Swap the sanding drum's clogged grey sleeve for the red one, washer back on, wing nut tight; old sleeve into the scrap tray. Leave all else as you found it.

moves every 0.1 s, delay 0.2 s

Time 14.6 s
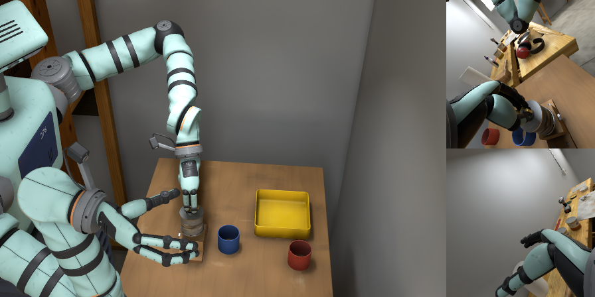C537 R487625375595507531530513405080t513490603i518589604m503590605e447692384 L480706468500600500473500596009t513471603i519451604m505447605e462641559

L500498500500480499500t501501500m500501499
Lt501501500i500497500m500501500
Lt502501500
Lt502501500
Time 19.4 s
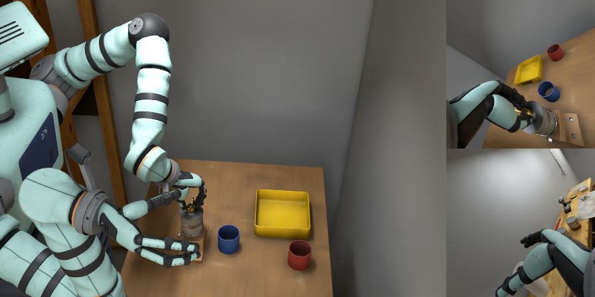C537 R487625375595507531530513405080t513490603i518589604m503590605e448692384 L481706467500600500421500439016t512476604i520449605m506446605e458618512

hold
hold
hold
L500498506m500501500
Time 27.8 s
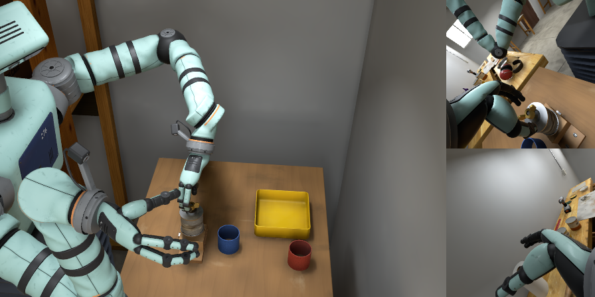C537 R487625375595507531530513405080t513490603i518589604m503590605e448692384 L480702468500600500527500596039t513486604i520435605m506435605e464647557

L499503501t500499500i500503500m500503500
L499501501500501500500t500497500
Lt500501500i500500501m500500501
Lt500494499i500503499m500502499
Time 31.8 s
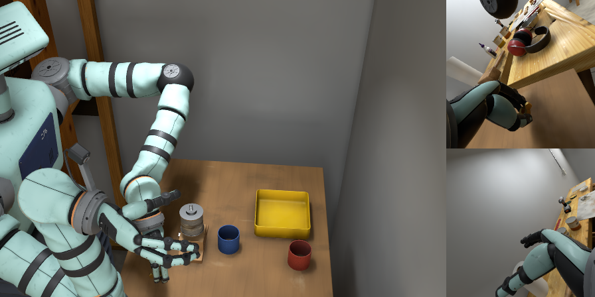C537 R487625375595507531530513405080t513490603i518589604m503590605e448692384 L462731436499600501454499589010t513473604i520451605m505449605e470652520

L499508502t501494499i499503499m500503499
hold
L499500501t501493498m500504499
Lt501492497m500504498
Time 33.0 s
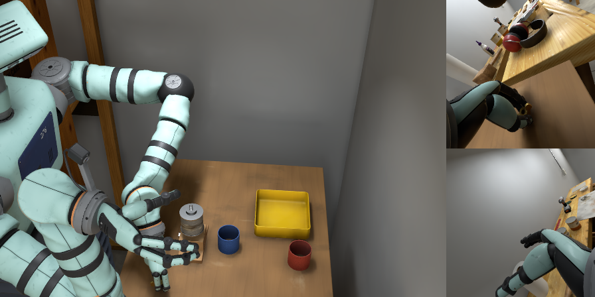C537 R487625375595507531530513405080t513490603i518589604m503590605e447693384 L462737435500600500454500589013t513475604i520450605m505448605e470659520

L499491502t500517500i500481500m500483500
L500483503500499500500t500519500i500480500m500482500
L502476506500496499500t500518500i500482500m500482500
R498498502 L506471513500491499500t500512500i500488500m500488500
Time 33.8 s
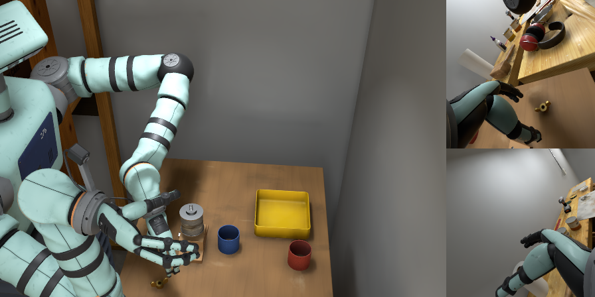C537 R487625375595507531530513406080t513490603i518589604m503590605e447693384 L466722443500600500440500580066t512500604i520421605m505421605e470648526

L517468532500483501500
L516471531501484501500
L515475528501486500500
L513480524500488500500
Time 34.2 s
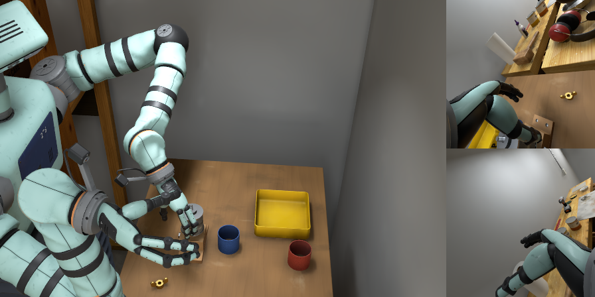C537 R487625375595507531530513406080t513490603i518589604m503590605e447693384 L474708456500600499422500562067t512501604i520421605m505421605e466635537

L511485520500490500500
L508491515501493500500
L505497510501495500500
L502500506
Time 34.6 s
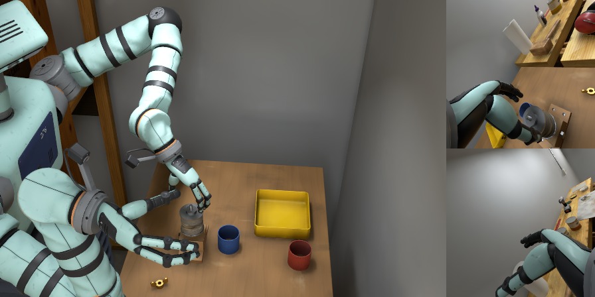C537 R487625375595507531530513405080t513490603i518589604m503590605e447693384 L479701466500600499412500548067t512501604i520421605m505421605e462628546

L500500503500499499500
hold
hold
hold
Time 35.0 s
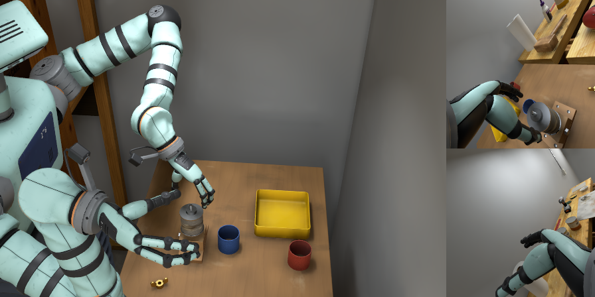C537 R487625375595507531530513405080t513490603i518589604m503590605e447693384 L481701468500600500411500545067t512501604i520421605m505421605e461627548

Lt500501500i499498500m500503500
Lt500504500i497495500m499518494
Lt500507500i495492500m499537477
Lt500508499i494492499m500538463
Lt501506499m501524467
hold
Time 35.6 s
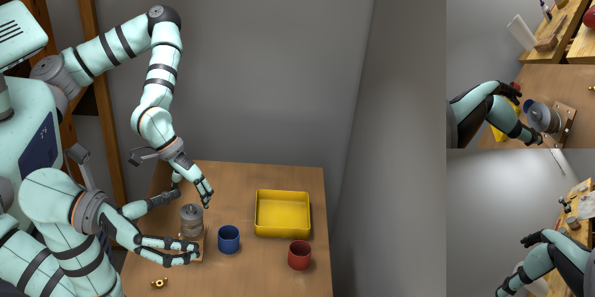C537 R487625375595507531530513405080t513490603i518589604m503590605e447693384 L481701468500600500411500545064t512504604i517416605m504439599e461627548

Lm500502493
Lt500501500m500501495
Lt500498501i500502501
L499503500t500493501i500507499
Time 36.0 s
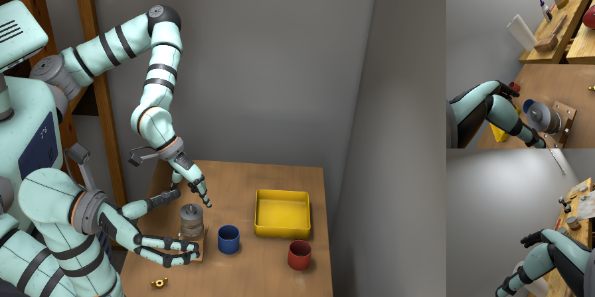C537 R487625375595507531530513405080t513490603i518589604m503590605e447693384 L481701468500600500411500545060t513510603i513413604m505463566e461627548

L499509500t500490498i500512493
L499510500t500489494i500512489
L499509500t500488488i500511487
L499506501t499489488i500510492
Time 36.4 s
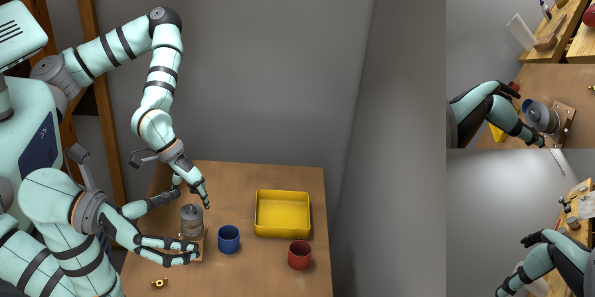C537 R487625375595507531530513405080t513490603i518589604m503590605e447693384 L481702468500600500411501545053t513506604i513418605m505464563e462629547

L499503501t500488491i501510496
L499503501t500490496i500503499
L499505501t500497499i500504500
L499505501t500497500i500501500
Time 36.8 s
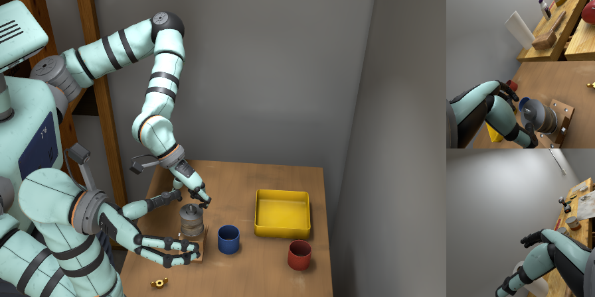C537 R487625375595507531530513405080t513490603i518589604m503590605e447693384 L481706468500600500411500545028t513490592i513435592m505464563e463631547

L499504500501500500500t500500499i500503499m500500499
L499504500t500501500i500501500
L499504501i500501500
L498504501t500497499i500504499m500500499
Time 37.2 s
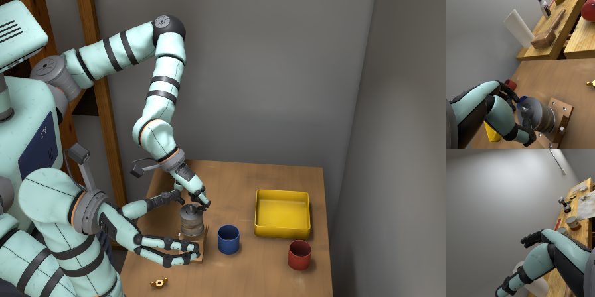C537 R487625375595507531530513405080t513490603i518589604m503590605e447693384 L481709468500600500411500545021t513485591i514438591m505464563e464633546

L498504501t500498500i500500501m500500501e501502498
L499504501t500497499i500503499m500499500e501502498
L499503500t501499500i500498500m500500501
Li500498500
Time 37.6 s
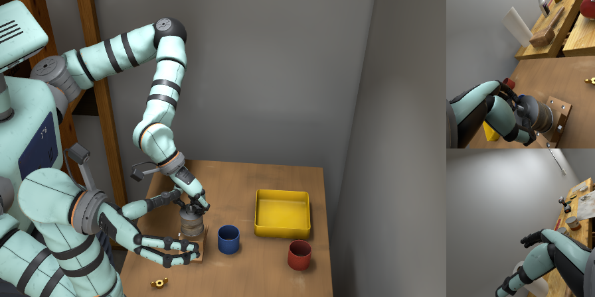C537 R487625375595507531530513405080t513490603i518589604m503590605e447693384 L481711468500600501411500545019t513484590i514440591m505464562e465634545

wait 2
Li500497502
Lt500498500i500500501
L499499501t500495500i500504501
hold
Li500504500
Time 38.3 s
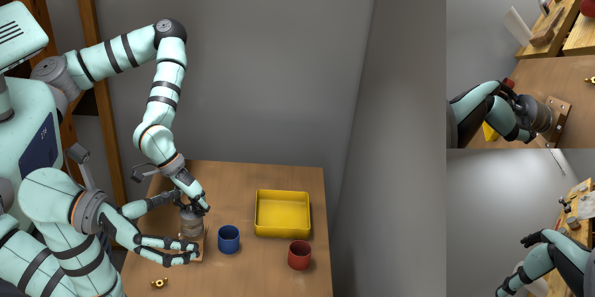C537 R487625375595507531530513405080t513490603i518589604m503590605e448693384 L481712468500600501411500545018t514482590i514439591m505464563e465634545

L499500501t500498500i500505500
hold
Lt500502500i500501500
Lt500498499i500503499m500500498
Lt500494498i501506498m500500497
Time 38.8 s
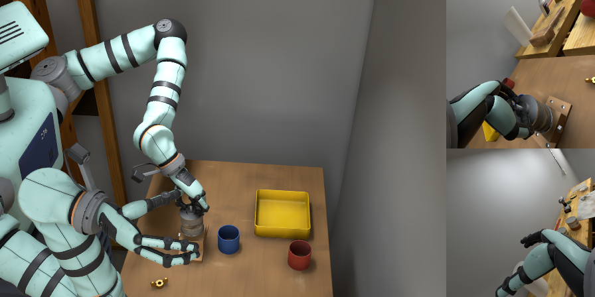C537 R487625375595507531530513405080t513490603i518589604m503590605e448693384 L481712468500600501411500545012t514479590i514444591m505464563e465634545

Lt500492497i501508497
Lt501492498i502509497m500500497
L498498500t501492497m500500497
L499493500
L499487500m500500497
L498481500t501493498i501508497
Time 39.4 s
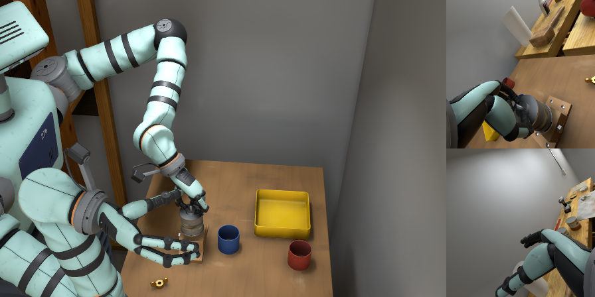C537 R487625375595507531530513405080t513490603i518589604m503590605e448693384 L481712468500600501411500545010t514477590i515445591m505464558e465634545

L498479501t500496499i500505498m500500497
L500479505i500506497
L503481511t501494498i501507497m500500498
L507488523t501493497i501508496m500499498
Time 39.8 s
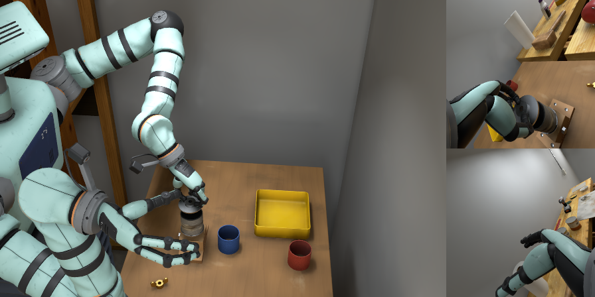C537 R487625375595507531530513405080t513490603i518589604m503590605e448692384 L481705468500600501411500545010t514477590i515445592m505464555e463630546

L511496535t501492497i502509496
L514506543i501509496
L514516546
L513526543e488519533
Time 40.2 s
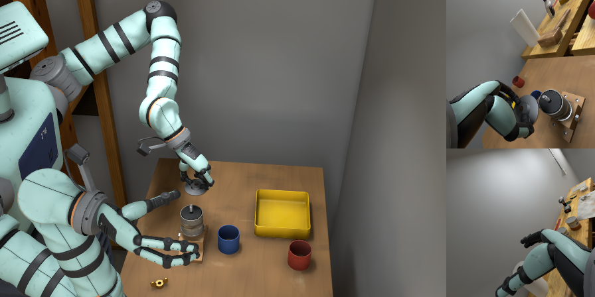C537 R487625375595507531530513406080t513490603i518589604m503590605e448693384 L485701480500600500411500545011t515477590i515445591m505463553e458628557

L512533538e491522525
L509539530e496526518
L506543522e499530511
L504540515e503528505
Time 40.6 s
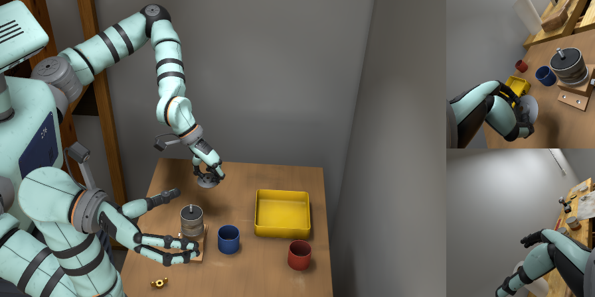C537 R487625376595507531530513405080t513490603i518589604m503590605e448692384 L491715499500600500411500545011t515477591i515445591m505463553e452636573

L501537509e505526500
L500531504
L500524501
L498517500
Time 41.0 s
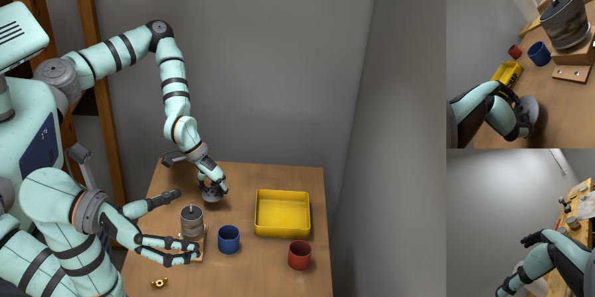C537 R487625376595507531530513405080t513490603i518589604m503590605e448693384 L492733504500600501411500545011t515477591i515445591m505463553e453649576

L498510500
hold
hold
hold
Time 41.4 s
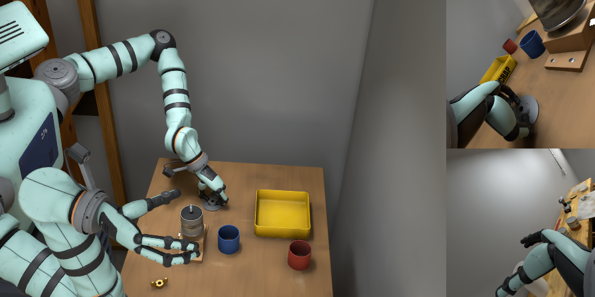C537 R487625375595507531530513405080t513490603i518589604m503590605e448692384 L492740505500600501411500545011t515477591i515445591m505463553e454655575

L499499500
Lt500493497i501507497
L499498500t500497499i501503499
Lt500501500i500499500
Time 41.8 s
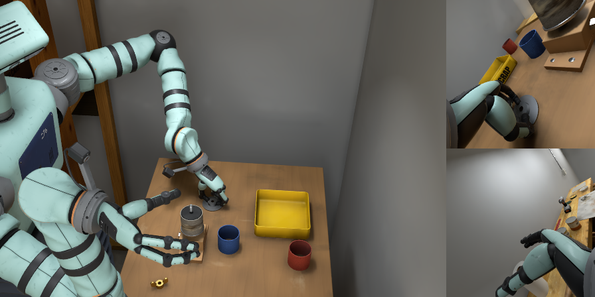C537 R487625375595507531530513405080t513490603i518589604m503590605e448693384 L492740505500600501411500545011t515477591i514445591m505463553e454656575

hold
L499499500t500502500i500498500
Lt500503500i500498500
L499498500t499506500i499494500m500500501
L499493500t498510501i498488500m500501505
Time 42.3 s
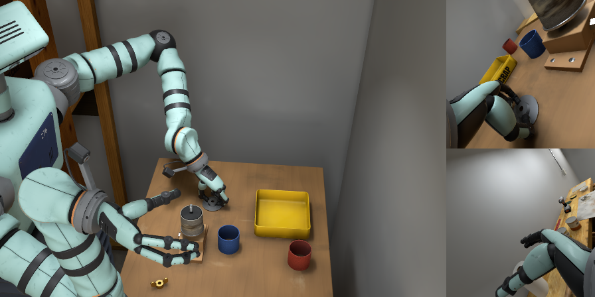C537 R487625375595507531530513405080t513490603i518589604m503590605e448693384 L492740505500600501411500545013t515479591i515443591m505463553e454656575

L499486499499499500500t498511501i498486501m500502506
L497480496496497500500i499491501m500501506
L495475492493494501500m500500505
L492471485491490501500m500499504
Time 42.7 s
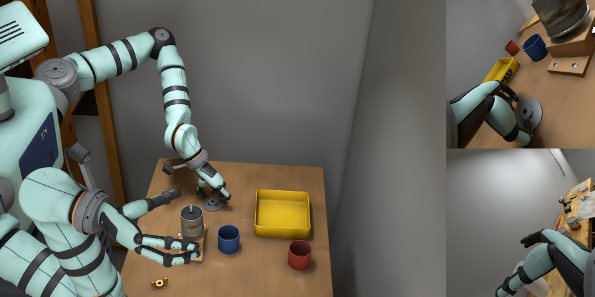C537 R487625375595507531530513405080t513490603i518589604m503590605e448693384 L492736504500600499410501544029t513489592i513431592m505464558e454654576

L489470479489488501500
L488470475487487501500e503496496
L487471473486487502500e506494491
L487472473487488503500e507495490
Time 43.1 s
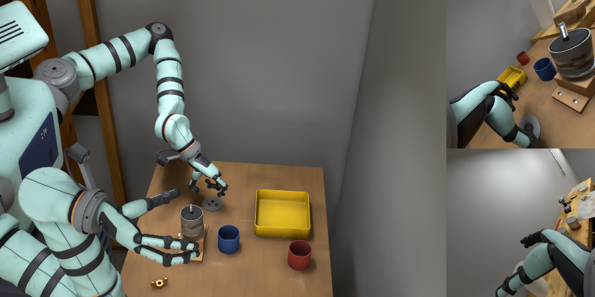C537 R487625376595507531530513405080t513490603i518589604m503590605e448693384 L489724496500599484404505528033t513492592i513429593m505463562e452651577

L487474473488489503500e509498486
L488478474488490503500
L489482477489491504500
L492486480492492503500
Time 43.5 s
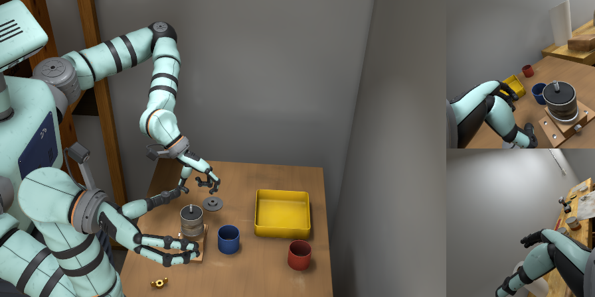C537 R487625375595507531530513405080t513490603i518589604m503590605e447692384 L484712483501594465401505509033t513492592i513429593m505463562e455648572

L493491483494494502500
L494496488495496502500
L496500493497498501500
L498501497498499500500
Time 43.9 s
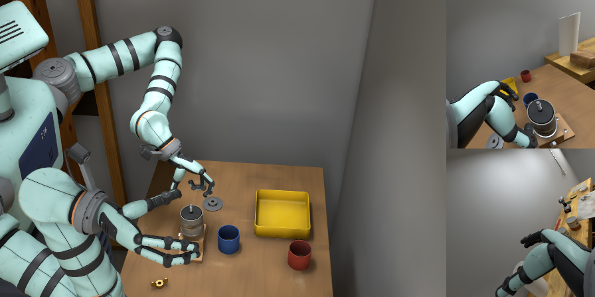C537 R487625375595507531530513405080t513490603i518589604m503590605e448693384 L481707474502589454400501498033t513492592i513429593m505463562e460649566

hold
hold
hold
hold
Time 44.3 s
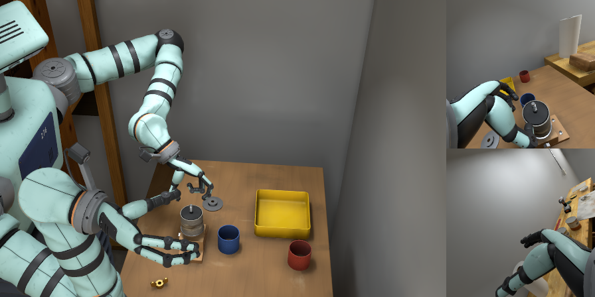C537 R487625375595507531530513405080t513490603i518589604m503590605e448693384 L480708473502588452400500496033t513492592i513429593m505463562e461651565

Lt500501502i500498503m500500503
Lt501505508i502492509m499497517
Lt501512511i504486511m499483534
Lt501516509i504486508m500455539
Lt502514505i505490504m501454527
L499498500t500507501i504496501
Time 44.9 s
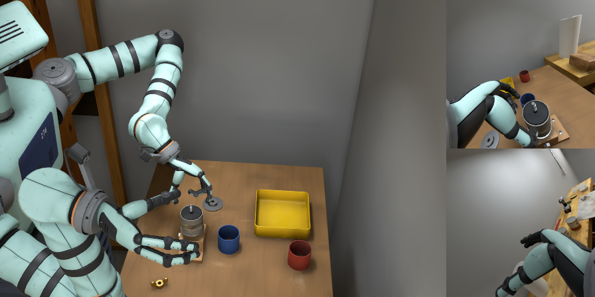C537 R487625375595507531530513405080t513490603i518589604m503590605e448693384 L480708473502588452400500496049t514500601i515418603m504457587e461651565

Lt499503500i503499500m501481500
hold
L499500500t499497501i501502501m500502500
L499506496t499491501i501506500
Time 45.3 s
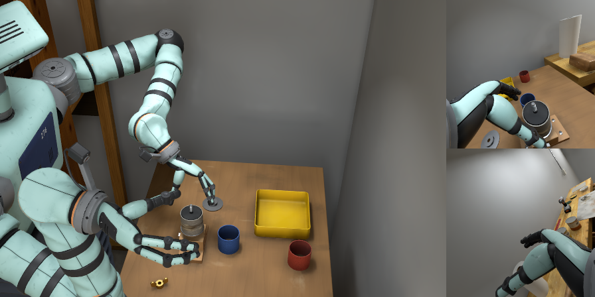C537 R487625375595507531530513405080t513490603i518589604m503590605e448693384 L480708473502588452400500496081t514510603i519412605m505414605e461650565

L499514492t500489501i500509500
L499516491t500495501i500503500
L499514492i500499500
L499509494500500500500t500498500i500502500m500504500e504506492
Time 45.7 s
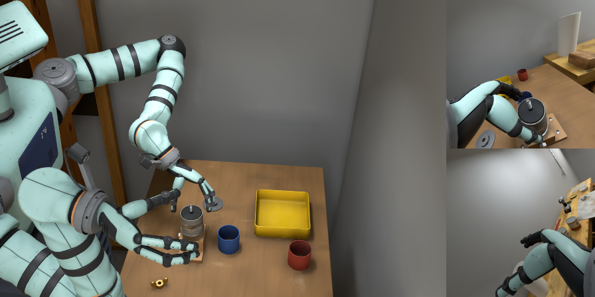C537 R487625375595507531530513405080t513490603i518589604m503590605e447693384 L480712470502588452400500496070t513501605i520421606m505417606e462654562

L498505497t500498500
Lm500504500
L499499500t500499500i500501500
Lt500492500i500503500m500505499
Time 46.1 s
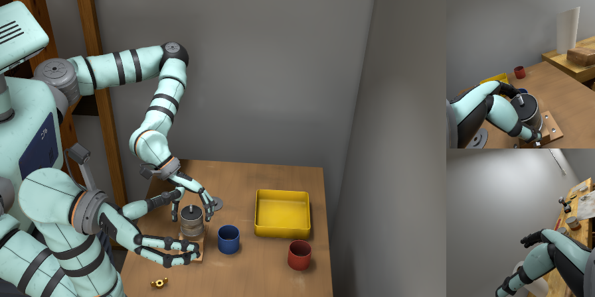C537 R487625375595507531530513405080t513490603i518589604m503590605e448693384 L480716468502588452400500496066t513500605i520422606m505421606e464657559

Lt500501500i500499500m500500499
Lt500497500i500503500m500503500
Lt500500499i500503499m500504500
Lt500499499i500504499
Lt500498499i500505500m500505500
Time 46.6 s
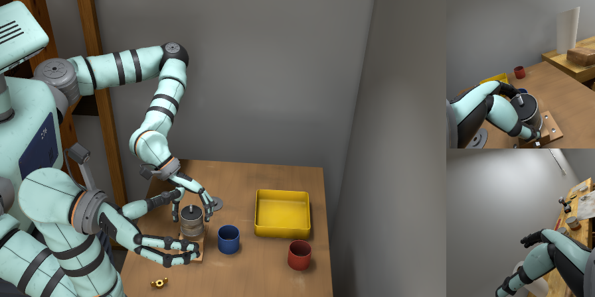C537 R487625375595507531530513405080t513490603i518589604m503590605e448693384 L480716468502588452400500496061t513498605i520424606m505423605e464657559

Lt500496500i500506500m500505500
Lt500495500i500506500m500505500
Lt500494500i500505500m500499500
Lt500499500i500501500m501500500
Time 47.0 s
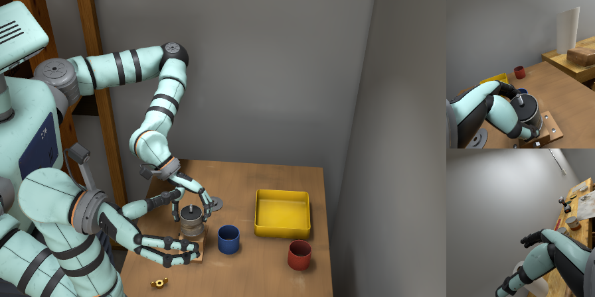C537 R487625375595507531530513405080t513490603i518589604m503590605e448693384 L480716468502588452400500496051t513494604i520430605m505430605e464657559

Lt500495500i500502500m500502500
Lt500491500i500504500m500505500
L499498501t500489499i499506500m500506499
L499493501
L499486500t501489499i499507499m500507499
L499478500
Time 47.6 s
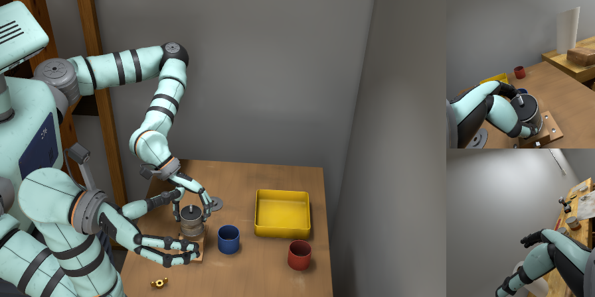C537 R487625375595507531530513405080t513490603i518589604m503590605e448693384 L480716468502588452400500496048t513491605i520431605m505430605e464657559

L499471501
L499467500i500506500
L500466501
L513474506501497500500e494478505
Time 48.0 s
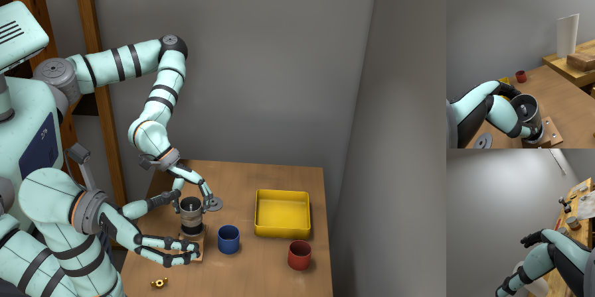C537 R487625375595507531530513405080t513490603i518589604m503590605e448693384 L481708468502588452400500496047t513491604i520432605m506431605e463651560

L528485513501493500500
L538495518501490500500
L544502520501489500500
L546506521500489500500
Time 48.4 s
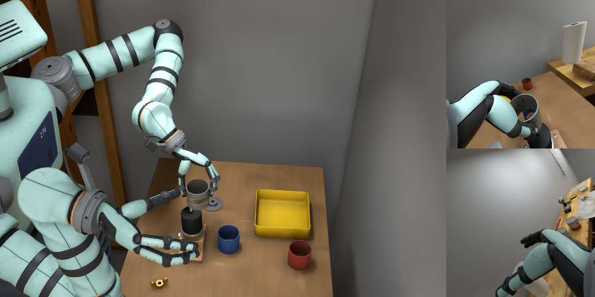C537 R487625375595507531530513405080t513490603i518589604m503590605e447693384 L487697471504588453400500491047t513491604i520432605m506431605e460642562

L545509521500489499500
L544511520501489499500
L543513519500489499500e505511494
L541515517500489499500e506512492
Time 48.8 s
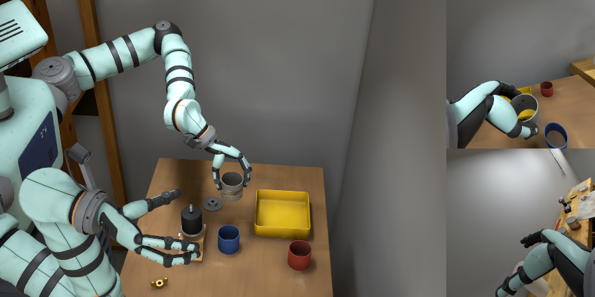C537 R487625375595507531530513405080t513490603i518589604m503590605e447693384 L508700480511588455403499475047t513491604i520432605m506431605e460645564

L539518516500490499500e507514489
L533520513500491499500
L526520510499492498500
L518520506499493498500
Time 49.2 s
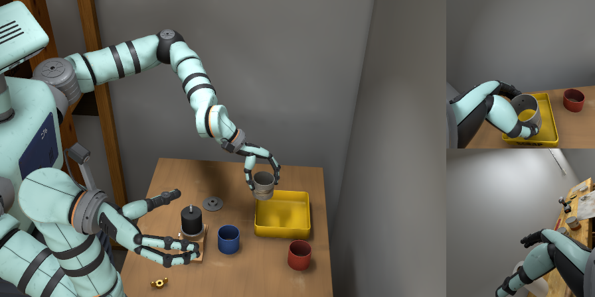C537 R487625375595507531530513405080t513490603i518589604m503590605e448692384 L527707488518589457409499460047t513491604i520432605m506431605e462650561

L511518503500494499500
L506514501500496499500
L502509499
L500504499500499499500
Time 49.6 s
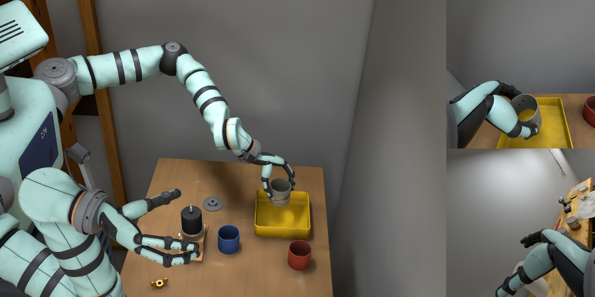C537 R487625375595507531530513405080t513490603i518589604m503590605e447693384 L536716491523588459413500450047t513491604i520432605m506431605e465657557

hold
hold
hold
hold
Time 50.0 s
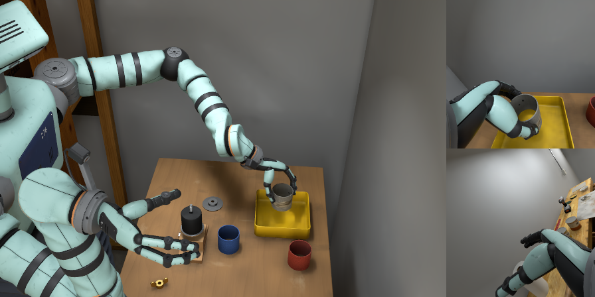C537 R487625375595507531530513405080t513490603i518589604m503590605e447693384 L537719491525588459414500448047t513491604i520432605m506431605e465659556

hold
L498498500
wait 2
L499507500
L499515500
L499519501
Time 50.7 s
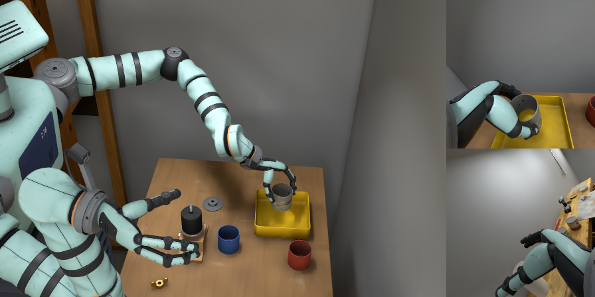C537 R487625375595507531530513405080t513490603i518589604m503590605e447693384 L537719491525588459414500448047t513491604i520432605m506431605e465659556

L499519501
L498515500
L499509501e501504496
L499505501
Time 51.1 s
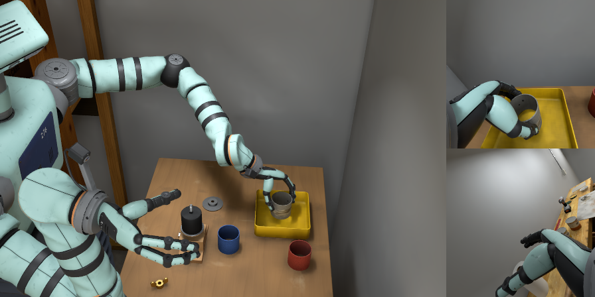C537 R487625375595507531530513405080t513490603i518589604m503590605e447693384 L537728491525588459414500448047t513491604i520432605m506431605e465665555

L498502500
hold
L499499500
hold
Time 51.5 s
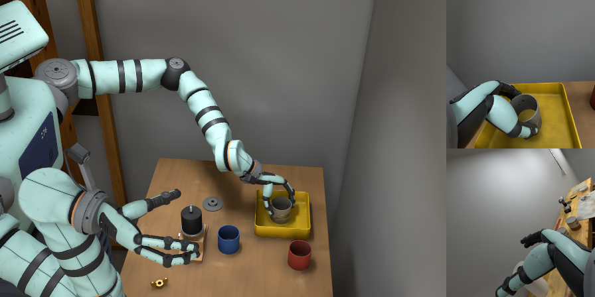C537 R487625375595507531530513405080t513490603i518589604m503590605e447693384 L537731491525588459414500448047t513491604i520432605m506431605e465666554

hold
Lt500491500i499505500m500504500
L499498500t500497500i500502500m500501500
Lt500501500i500499500m500499500
L499499500t500501500i500499500m500499500
Lt500502500i500498500m500498500
Lt500502500i500497500m500497500
L499493501t500505500i500493500m500494500
L499486501t500510500i500489500m500490500
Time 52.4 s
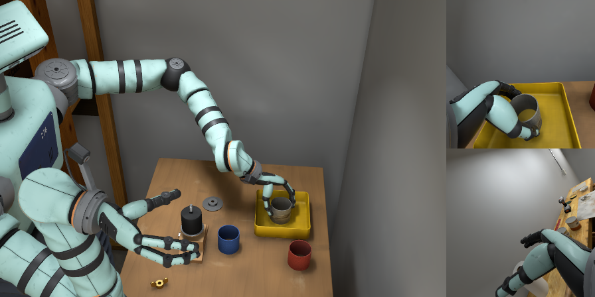C537 R487625375595507531530513405080t513490603i518589604m503590605e447693384 L537731491525588459414500448052t513494604i520430606m506429605e465666554

L499480499t500514499i500485499m500486500
L499477496t500513499m500486500
L501481484499500500500
L503487470499501500500i500496499
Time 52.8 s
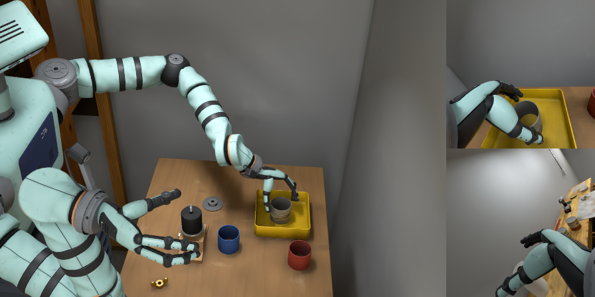C537 R487625375595507531530513405080t513490603i518589604m503590605e447693384 L537725491525588459414500448076t513505604i520417605m506417606e465663555

L503493461499502499500e509501467
L504497458e507503464
L504499462499501499500e505507465
L503500468498501499500e503508469
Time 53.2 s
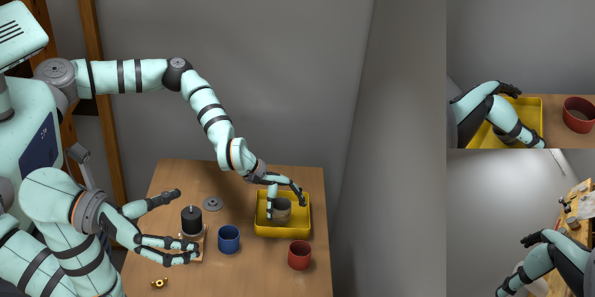C537 R487625375595507531530513405080t513490603i518589604m503590605e447693384 L539721479525587457414500450081t513511603i520412604m506411606e468662546

L502502475e501508474
L501504481499501499500e500508478
L501504488
L501503493
